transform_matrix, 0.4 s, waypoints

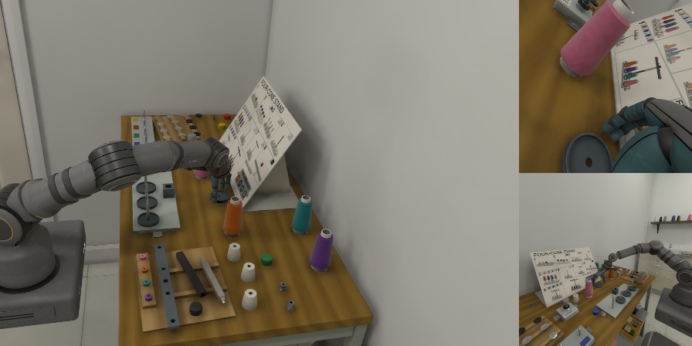R 552 237 20, 0 0 -100, 50 87 0, 70, tips 12 -2 105, 17 80 105, 3 81 105. Base. Camera 314 -892 780, 26 82 -51, 97 -24 10
matrix: -0.866 0.500 0.000 0.552 0.500 0.866 -0.004 0.237 -0.002 -0.003 -1.000 0.020; gripper: 0.070; thumb: 0.012 -0.002 0.105; index: 0.017 0.080 0.105; middle: 0.003 0.081 0.105
base: 0.000 0.000 0.000

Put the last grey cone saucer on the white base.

matrix: -0.866 0.500 0.001 0.552 0.500 0.866 -0.003 0.237 -0.002 -0.003 -1.000 0.013; gripper: 0.067; thumb: 0.012 0.000 0.105; index: 0.017 0.078 0.105; middle: 0.003 0.078 0.105
